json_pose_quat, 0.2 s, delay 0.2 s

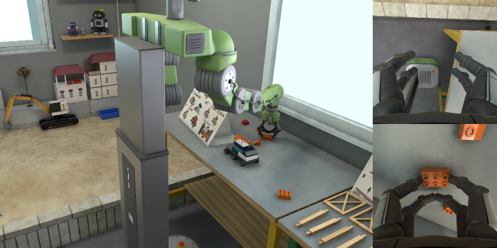R 648 94 24, 12 12 -99, -73 69 0, 41, tips 19 -27 146, 18 30 146, -18 5 140, -18 -5 140. L 148 593 59, 0 0 -100, 100 2 0, 72, tips 18 44 147, 18 -44 146, -18 -43 147, -18 43 147. Base. Camera -559 -1125 798, 46 79 -40, 87 -49 2
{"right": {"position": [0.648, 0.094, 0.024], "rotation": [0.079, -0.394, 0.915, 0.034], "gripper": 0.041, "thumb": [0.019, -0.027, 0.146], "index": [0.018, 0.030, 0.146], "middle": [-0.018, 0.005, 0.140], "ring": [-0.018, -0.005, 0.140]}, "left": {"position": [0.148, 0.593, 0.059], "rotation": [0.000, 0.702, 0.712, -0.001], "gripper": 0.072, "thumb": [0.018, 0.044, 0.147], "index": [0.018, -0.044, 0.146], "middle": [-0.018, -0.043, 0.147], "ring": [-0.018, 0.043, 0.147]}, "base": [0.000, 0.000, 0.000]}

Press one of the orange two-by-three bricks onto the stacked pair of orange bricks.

{"right": {"position": [0.595, 0.070, 0.070], "rotation": [0.084, -0.278, 0.957, 0.024], "gripper": 0.026, "thumb": [0.019, 0.004, 0.134], "index": [0.018, -0.012, 0.127], "middle": [-0.018, -0.010, 0.131], "ring": [-0.018, 0.010, 0.131]}, "left": {"rotation": [0.001, 0.702, 0.712, 0.000], "middle": [-0.018, -0.044, 0.147], "ring": [-0.018, 0.044, 0.147]}}
